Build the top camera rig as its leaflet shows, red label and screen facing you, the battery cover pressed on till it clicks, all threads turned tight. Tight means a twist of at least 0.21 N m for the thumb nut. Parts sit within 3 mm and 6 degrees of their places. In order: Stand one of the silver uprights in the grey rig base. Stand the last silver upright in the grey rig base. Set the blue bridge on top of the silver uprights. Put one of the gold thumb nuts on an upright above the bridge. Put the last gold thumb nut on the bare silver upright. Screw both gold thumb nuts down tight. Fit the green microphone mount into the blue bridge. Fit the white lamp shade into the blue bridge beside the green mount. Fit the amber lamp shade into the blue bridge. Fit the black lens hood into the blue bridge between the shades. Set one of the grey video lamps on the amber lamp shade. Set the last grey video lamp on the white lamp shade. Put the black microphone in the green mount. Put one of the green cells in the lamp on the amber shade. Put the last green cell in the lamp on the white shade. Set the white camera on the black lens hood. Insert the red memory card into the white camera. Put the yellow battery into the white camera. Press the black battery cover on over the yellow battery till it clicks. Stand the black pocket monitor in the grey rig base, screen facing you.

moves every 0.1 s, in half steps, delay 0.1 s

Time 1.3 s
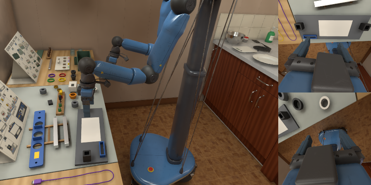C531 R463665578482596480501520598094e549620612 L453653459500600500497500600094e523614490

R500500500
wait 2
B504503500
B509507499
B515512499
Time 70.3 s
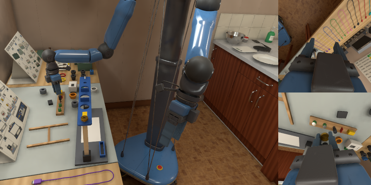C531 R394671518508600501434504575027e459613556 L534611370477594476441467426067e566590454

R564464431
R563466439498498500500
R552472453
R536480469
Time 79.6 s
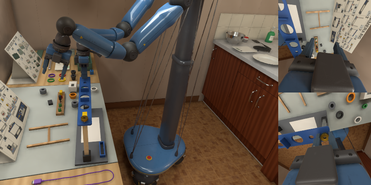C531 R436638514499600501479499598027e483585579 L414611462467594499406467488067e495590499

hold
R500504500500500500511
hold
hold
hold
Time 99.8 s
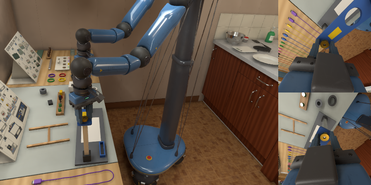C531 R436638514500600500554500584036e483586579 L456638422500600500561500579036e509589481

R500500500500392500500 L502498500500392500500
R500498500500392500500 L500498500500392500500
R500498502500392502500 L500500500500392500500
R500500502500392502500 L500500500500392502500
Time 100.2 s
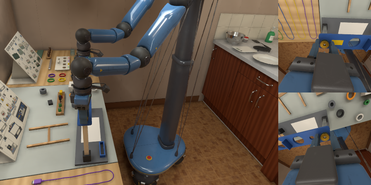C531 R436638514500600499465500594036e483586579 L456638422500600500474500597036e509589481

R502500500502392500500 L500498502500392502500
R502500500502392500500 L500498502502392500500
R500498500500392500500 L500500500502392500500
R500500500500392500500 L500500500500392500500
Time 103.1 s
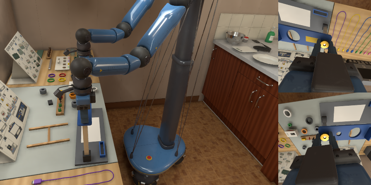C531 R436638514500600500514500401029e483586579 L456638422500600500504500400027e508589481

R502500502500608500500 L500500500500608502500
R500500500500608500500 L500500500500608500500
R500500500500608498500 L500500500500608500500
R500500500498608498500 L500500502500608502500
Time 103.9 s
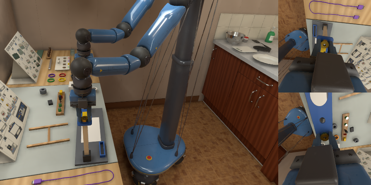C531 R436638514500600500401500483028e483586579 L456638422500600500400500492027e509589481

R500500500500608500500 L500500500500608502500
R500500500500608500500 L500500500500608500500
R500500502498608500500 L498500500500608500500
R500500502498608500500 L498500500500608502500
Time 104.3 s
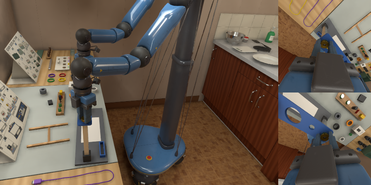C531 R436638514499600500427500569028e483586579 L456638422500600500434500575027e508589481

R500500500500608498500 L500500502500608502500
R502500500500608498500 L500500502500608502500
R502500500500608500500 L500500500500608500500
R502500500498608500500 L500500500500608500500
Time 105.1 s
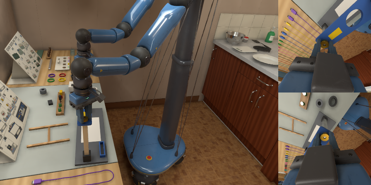C531 R436638514500600500574500568028e483586579 L456638422500600500580500560027e509589481

R500500500498608500500 L500500500500608500500
R500500500498610500500 L500500502500608500500
R500500500500608500500 L500500500500608500500
R500500500500600500500 L500500500500602500500
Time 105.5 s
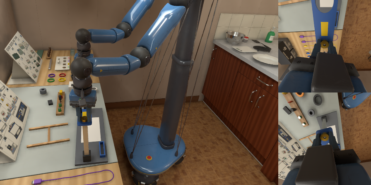C531 R436638514500600500600500492028e483586579 L456638422500600500598500482027e509589481

R500500500500562500500 L500500500500562500500
R500500500500522500500 L500500502500522500500
hold
hold
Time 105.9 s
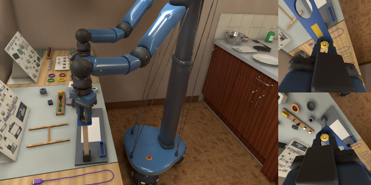C531 R436638514500600500594500465028e483586579 L456638422500600500590500456027e509589481

R502498500500500500510 L500500500500500500510
R502498500500500500507 L500500500500500500509
hold
R500500500
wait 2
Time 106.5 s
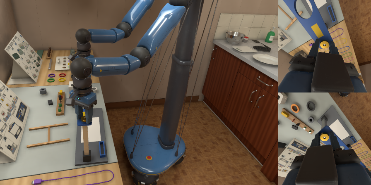C531 R436638514500600500594500465035e483586579 L456639422500600500590500456037e509589481

R500498502500492500500 L500498500500492500500
R500498502500454500500 L500498500500454500500
R500500500500414500500 L500498500500414500500
R500500500500396500500 L500498502500396500500
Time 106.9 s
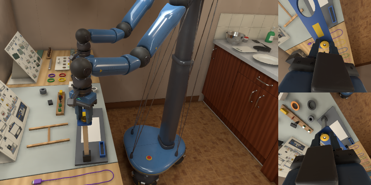C531 R436638514500600500599500488035e483586579 L456638422500600500598500478036e509589481

R500498500500392500500 L502500502500392500500
R502498500500392500500 L502500500500392500500
R502500500500392500500 L500500500500392500500
R500500502500392500500 L500498500500392500500
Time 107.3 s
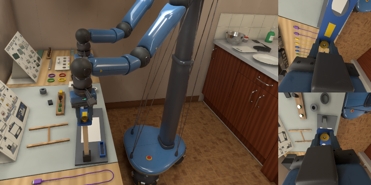C531 R436638514500600500577500564035e483586579 L456638422500600500583500556036e509589481

R500500502500392500500 L500498500500392500500
R500500500500392500500 L500498500500392500500
R500500500500392500500 L500500502500392500500
R500498500500392500500 L500500502500392500500
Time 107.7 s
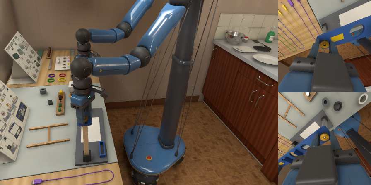C531 R436639514500600500505500600035e483586579 L456638422500600500515500599036e509589481

R500498500500392502500 L500500500500392500500
R500498500500392502500 L500498500500392500500
R502500502502392500500 L502498500500392500500
R500500502502392500500 L502500500500392500500
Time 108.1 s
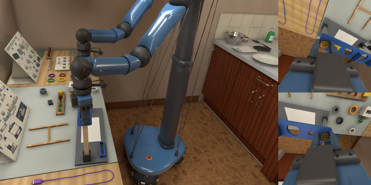C531 R436638514499600500430500572035e483586579 L456638422500600500438500578036e509589481

R500500500500392500500 L500500500500392502500
R500500500500394500500 L500500500500392502500
R500498500500392500500 L500500502500392500500
R500498500500392500500 L500498502500392500500
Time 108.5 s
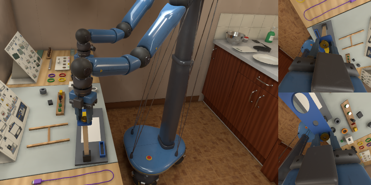C531 R436639514500600500400500498035e483586579 L456639422500600500400500507036e509589482

R500500502500392500500 L500498500500392500500
R502500502500392502500 L500500500502392500500
R502500500500392502500 L500500500500392500500
R500500500500392500500 L502498500500392500500
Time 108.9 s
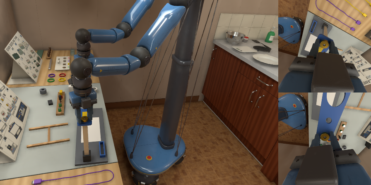C531 R436638514499600500434499425035e483586579 L456639422500600500427500432036e508589481

R500498500500392500500 L502498502500392500500
R500498500500392500500 L500498500500392500500
R500500500500392500500 L500500502500392500500
R500500500500392500500 L500500500500392500500
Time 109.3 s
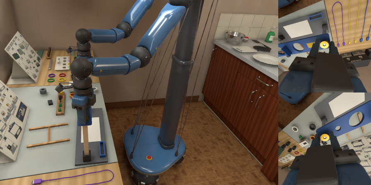C531 R436638514500600500510500400035e483586579 L456638422500600500500500400036e509589481

R500498502500400502500 L500500500500400500500
R500498502500438502500 L500498500500438500500
R502500500500478500500 L500498502500478500500
hold
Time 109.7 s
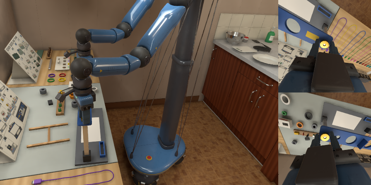C531 R436638514499600500563500422035e483586579 L456638422500600500555500417036e509589481

R500500500500500500486 L500500500500500500485
hold
hold
hold
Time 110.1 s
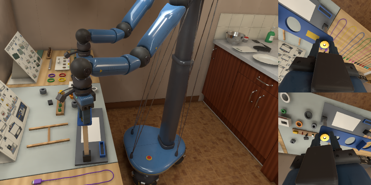C531 R436639514500600500563500423035e483586579 L456638422500600500556500417029e509589481

hold
hold
R500498500500508500500 L500498502498508500490
R500498500500546500500 L500498502498546500500
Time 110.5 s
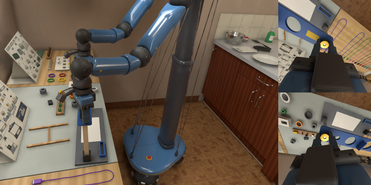C531 R436639514500600500563500422029e483586579 L456638422500600500555500417029e509589481

R502498502500586500490 L502500500500588500500
R502498502500604500500 L502500500500604500500
R500498500500608500500 L502500500500606500500
R500498500500608500500 L500500500500608500500
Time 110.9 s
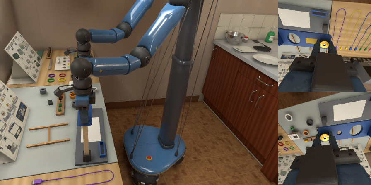C531 R436639514500600500504500400029e483586579 L456638422500600500495500400029e509589481

R500498500498608500500 L500498500500608500500
R500498500498608500500 L500498500500608500500
R500498500500608500500 L500498500498608500500
R500498500500608500500 L500500500498608502500
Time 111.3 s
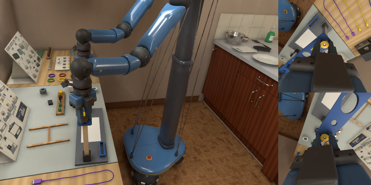C531 R436639514500600500430500429029e483586579 L456639422500600500423501436029e509589481

R502498500498610500500 L500500500500610502500
R502498500498608500500 L500500500500610500500
R500498500500608500500 L500500500500608500500
R500498500500608500500 L500500500500608500500
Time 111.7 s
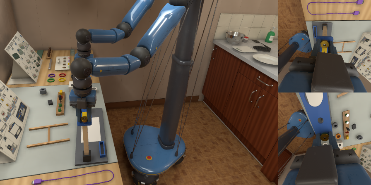C531 R436639514499600500400499493029e483586579 L456639422500600500400500503029e509589481

R500498500500608500500 L500500502500608500500
R502498500498608500500 L500500502500608502500
R502498500498608500500 L500500500500608502500
R500498500498608498500 L500500500500608500500
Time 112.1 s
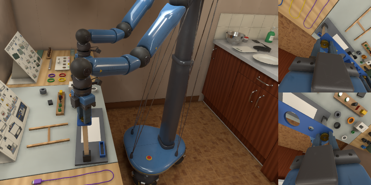C531 R436639514499600500435499576029e483586579 L456639422500600500442500582029e509589481

R500498500498608498500 L500500502500608500500
R500498500498608498500 L500500502500608500500
R502498500500608500500 L500500500500608500500
R502498500500610500500 L500500500500608502500
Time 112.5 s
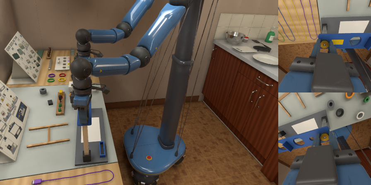C531 R436639514500600500511500599029e483586579 L456639422500600500520500598029e508589481

R502498500498608500500 L500500500500608502500
R500498500498608500500 L502500502498608500500
R500498500498608500500 L500500502498608500500
R500498500498608500500 L500500500500610500500
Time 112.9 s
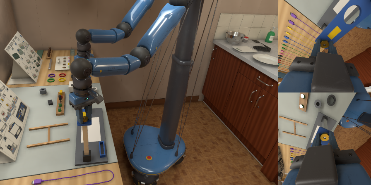C531 R436639514500600500580500560029e483586579 L456639422500600500585500552029e509589481

R500498500498608500500 L500500500500610500500
R500498500500608500500 L500500500500608502500
R500498500500602500500 L500498500500600502500
R502498500500564500500 L500498500500562502500
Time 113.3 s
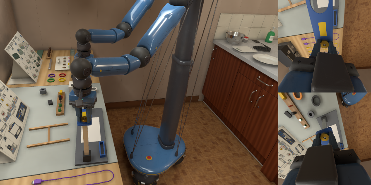C531 R436639514500600500598500482029e483586579 L456639422500600500596500473029e509589481

hold
L500498502500504500500
hold
hold
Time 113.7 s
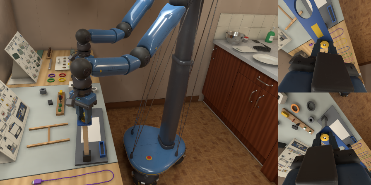C531 R436639514499600500594501465029e483586579 L456639422500600500590500456029e509589481

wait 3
R502496502
hold
hold
R500496502500500500510 L502498500500500502510
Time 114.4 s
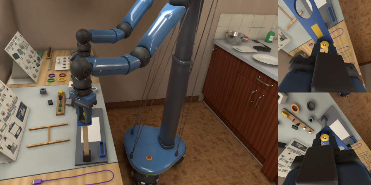C531 R436639514499600500594501465029e483586579 L456639422500600500590500456029e509589481

R500496502500500500507 L502498500500500502507
hold
L500498502
hold
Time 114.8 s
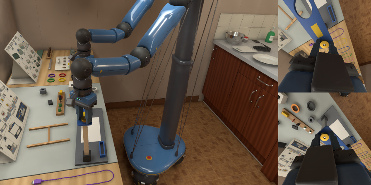C531 R436638515499600500594501465036e483586579 L456639422500600500590500456036e509589481

hold
R500500500500494500500 L500500500500492500500
R502500500500456500500 L500500500500454500500
R502500500500414500500 L500500500500414500500
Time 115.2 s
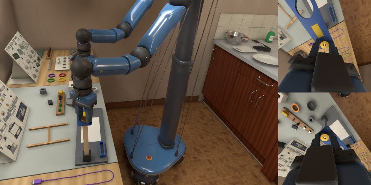C531 R436638514499600500598501478036e483586579 L456639422500600500595500469036e509589481

R502500500500394500500 L500500500500396500500
R500500502500392500500 L502498500500392500500
R500500502500392500500 L500498500500392500500
R500498500500392500500 L500500502500392500500
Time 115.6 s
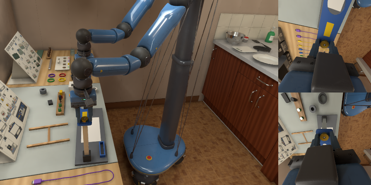C531 R436638515499600500583501556036e483586579 L456639422499600500588501548036e509589482

R500498500502392500500 L500500502502392500500
R500500500502392500500 L500498500502392500500
R500500500500392500500 L500498500500392500500
R500498500500392500500 L502500500500392500500
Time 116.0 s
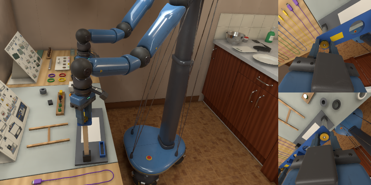C531 R436638514500600500515500599036e483586579 L456639422500600500525500597036e509589482

R500498502500392500500 L502500500500392500500
R500498502500392500500 L500498500500392500500
R500500500500392500500 L500498502500392500500
R502500500500392500500 L500498502502392500500
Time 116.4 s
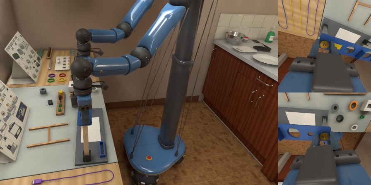C531 R436638515500600500438500579036e483586579 L456639422500600500446500584036e509589482

R502500500500392502500 L500500500502392500500
R500500500500392502500 L500500500500392500500
R500500500502392500500 L500500500500392500500
R500498502502392500500 L500498500500392500500
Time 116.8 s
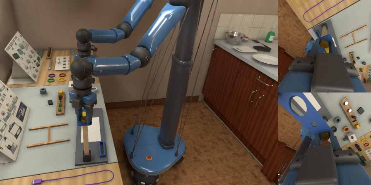C531 R436639514500600500400500508036e483586579 L456639422500600500402500518036e509589481

R500498502500392500500 L500498500500392500500
R500500500500392500500 L502500502500392500500
R500500500500392500500 L502500502500392500500
R502498500500392500500 L500498500500392500500
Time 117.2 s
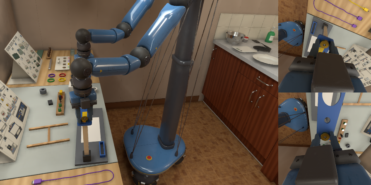C531 R436639514500600500426500432036e483586579 L456639422500600500420500440036e509589481

R500498500500392500500 L500498500500392500500
R500500500500392502500 L500500500500392500500
R500500500500392502500 L500500500500392500500
R502500502500392500500 L500498500500392500500
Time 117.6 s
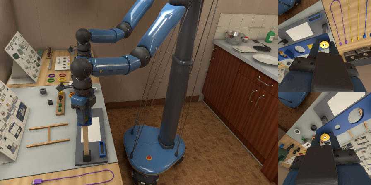C531 R436639514499600500499500400036e483586579 L456639422500600500490500401036e509589481

R500498502500392500500 L500498502500392500500
R500498500500400500500 L500500502500400500500
R500500500500438500500 L500500500500438500500
R500500500500478500500 L502500500500478500500
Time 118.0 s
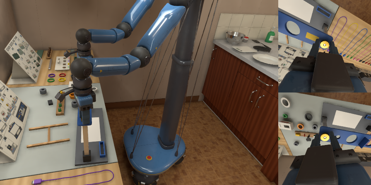C531 R436638514500600500562500422036e483586579 L456639422500600500554500416036e509589481

hold
R500498500500500500485 L500498500500500500485
L500498500
hold
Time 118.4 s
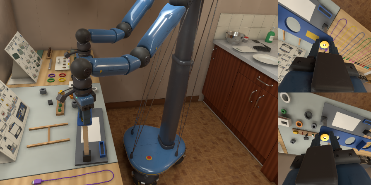C531 R436638514500600500564500423035e483586579 L456639422500600500556500417029e509589481

hold
hold
hold
R502500500500508500500 L500500502500508500500
R502500500500546500490 L500500502500542500500
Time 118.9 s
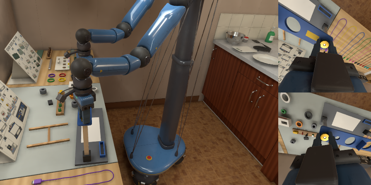C531 R436638514500600500562500421027e483586579 L456639422500600500554500416029e509589481

R500500500500584500500 L500500500500578500500
R500500502500602500500 L500500500500594500500
R500500502500606500500 L500500500500596500500
R500500500500606500500 L500500500500596500500
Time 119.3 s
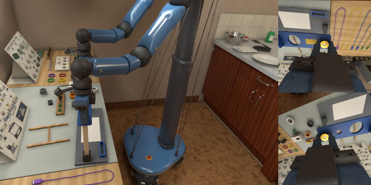C531 R436638514499600500495500400027e483586579 L456639422500600500491500400029e509589481

R500500500500606500500 L500500500500598500500
R500500500500606500500 L500500500500598502500
R500500502500604500500 L500500500500596502500
R500500502500606500500 L500500500498598500500
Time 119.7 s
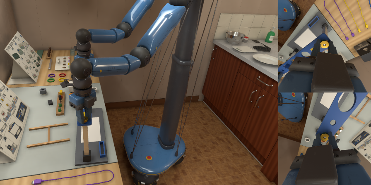C531 R436638514499600500425499434027e483586579 L456639422500600501427500432029e509589481

R500500502498606500500 L500500500498598500500
R500500500498606498500 L500500500500596500500
R500500500500606498500 L500500500500596502500
R502500500500606500500 L500500500500598502500
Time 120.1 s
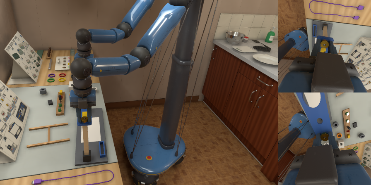C531 R436638515499600500400499509027e483586579 L456639422500600500400500499029e509589481

R502500500500606500500 L500500500500598500500
R502500500500604498500 L500500500500598500500
R500500500498604498500 L500500500500598500500
R500500500498606500500 L500500500500596500500
